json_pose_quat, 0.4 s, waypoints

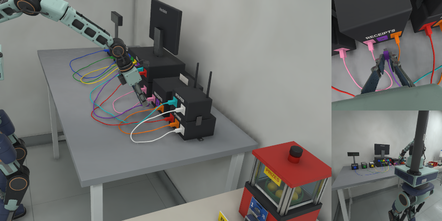R 654 -325 908, 44 0 -90, 1 -100 1, 17. Base. Camera 163 -1550 1547, 40 80 -46, 91 -41 8
{"arm": {"position": [0.654, -0.325, 0.908], "rotation": [0.002, 0.974, 0.006, 0.227], "gripper": 0.017}, "base": [0.000, 0.000, 0.000]}

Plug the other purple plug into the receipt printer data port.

{"arm": {"position": [0.661, -0.326, 0.908], "gripper": 0.000}}
